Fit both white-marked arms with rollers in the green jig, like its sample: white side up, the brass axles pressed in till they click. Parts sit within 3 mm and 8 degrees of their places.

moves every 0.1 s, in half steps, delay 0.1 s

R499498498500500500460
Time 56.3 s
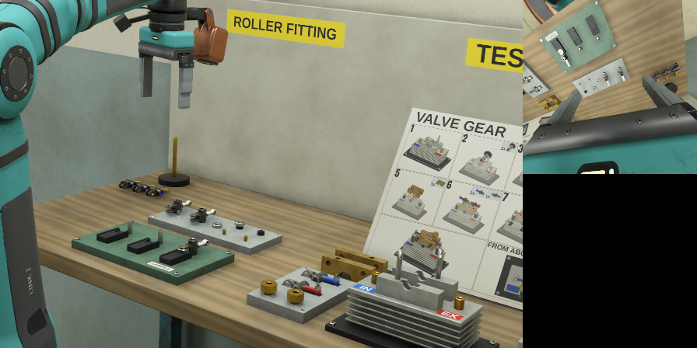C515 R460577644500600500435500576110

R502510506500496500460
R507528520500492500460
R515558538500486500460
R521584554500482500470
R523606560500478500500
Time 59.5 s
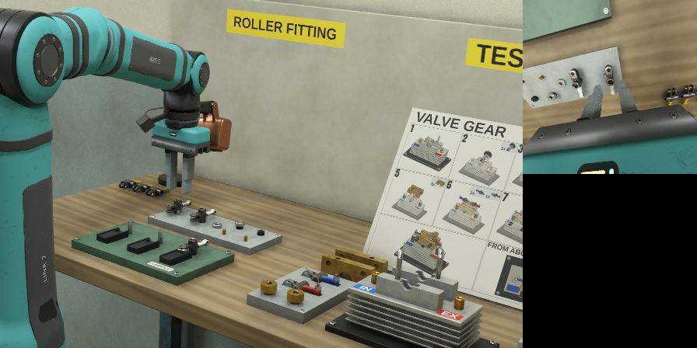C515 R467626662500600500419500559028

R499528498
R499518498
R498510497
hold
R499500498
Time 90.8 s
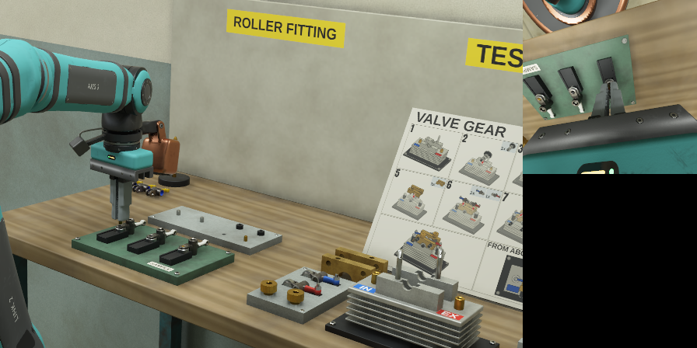C515 R444626622500600500420500560005

R500500500
R500504500
R499506498
R499508498
R499512498
R499514498
R499512498
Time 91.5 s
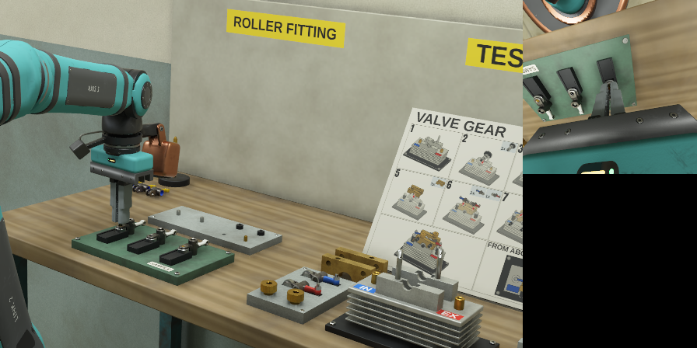C515 R444629622500600500420500560005

hold
hold
R500500500500500500510
R500500500500500500508
hold
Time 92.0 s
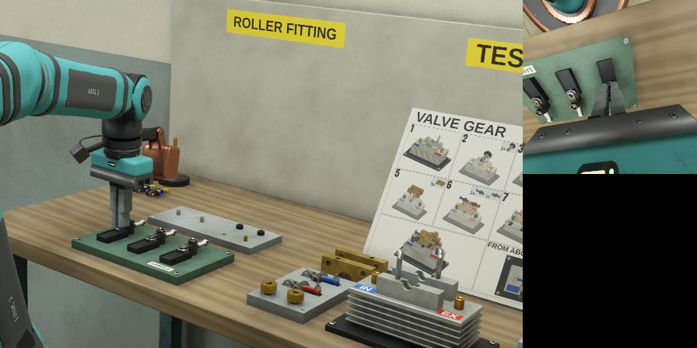C515 R444630622500600500420500560015

R499500498
hold
R498494497
R498490497500500500487
R496488498
R497494500
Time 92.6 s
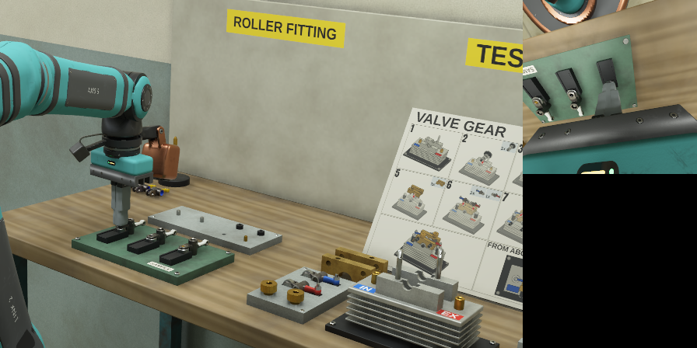C515 R444628622500600500420500560000

R498504501
R500514500
R500520500
R499520498
R499520498
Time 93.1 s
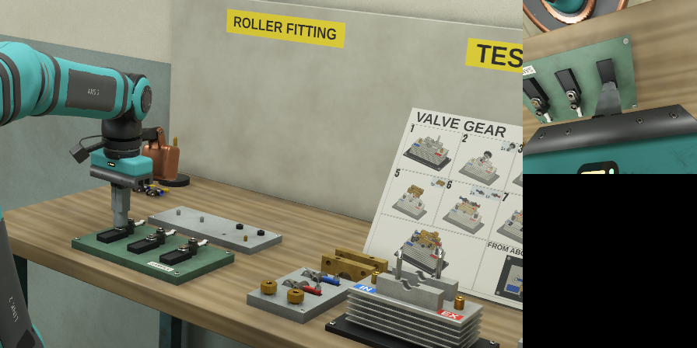C515 R444630622500600500420500560000

hold
hold
R500496500500500500524
R509474499
R548468503
R589472505
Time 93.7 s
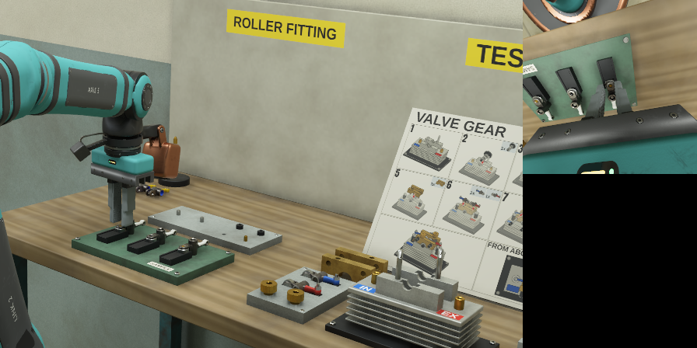C515 R446626622500600501420499560024

R622488510
R632496510
R636500509
R636500509
R638500508
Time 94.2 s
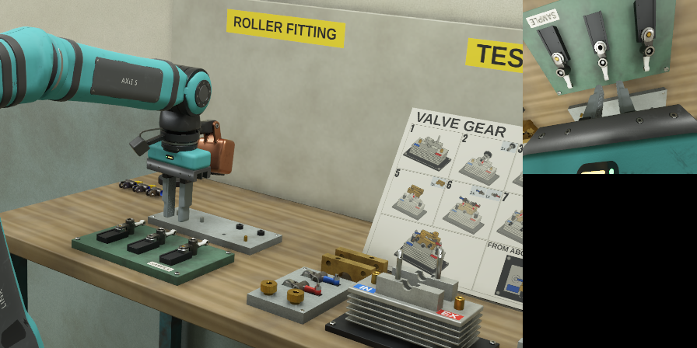C515 R475626624499600501420499560024

R633500509
R619504506
R595510506
R560516502
R530518501
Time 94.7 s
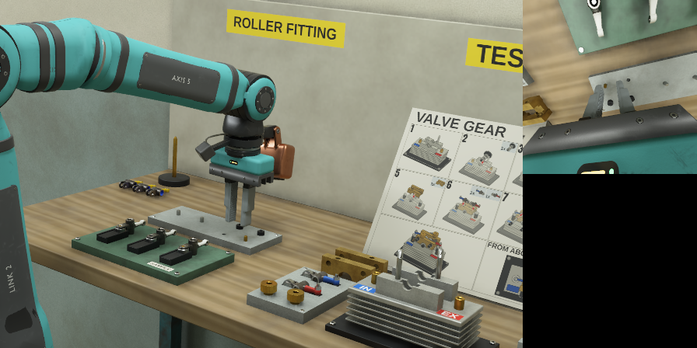C515 R499628626499600501420499560024

R509514499
R500508500
hold
hold
R499498498
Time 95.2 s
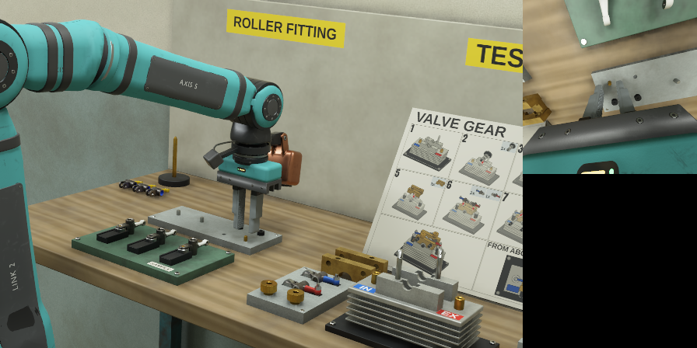C515 R500630626500600500420500560024

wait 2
R499508498499500498492
R499518498
R499520498
R499514498
R499506498
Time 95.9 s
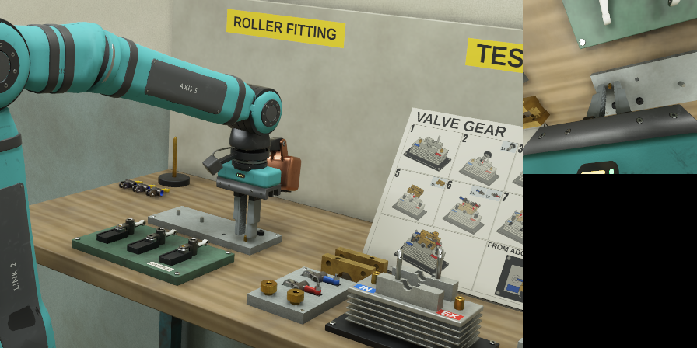C515 R500633626500600500420500560016

hold
R499500498
R499500498500500500484
hold
hold
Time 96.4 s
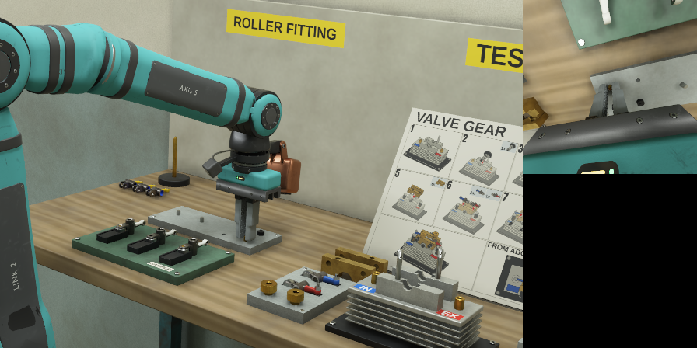C515 R500634626500600500420500560005

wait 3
R497476500
R490454497
R464442487
R432450472
R402468461
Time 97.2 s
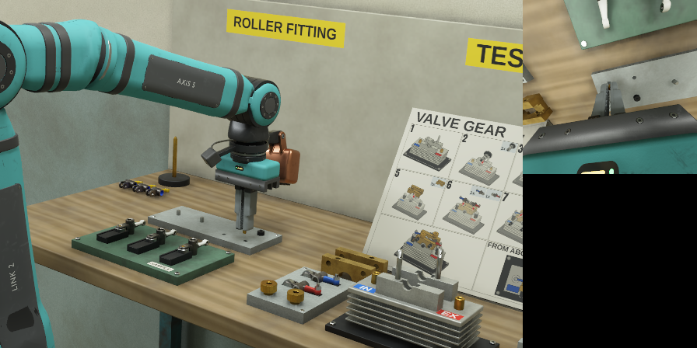C515 R497627625500600500420500560005

R387482457
R380494455
R380498455
R386498456
R397498462
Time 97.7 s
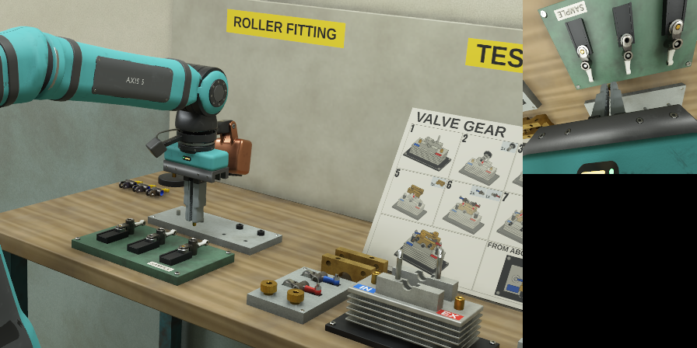C515 R472624616501600500420501560005

R426504471
R453510482
R480514492
R492512499
R497508500
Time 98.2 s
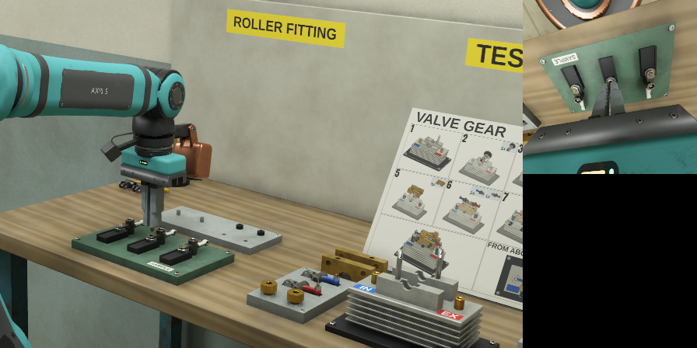C515 R459626611501600500420501560005

hold
hold
hold
R500502500
R500504500
R500508500
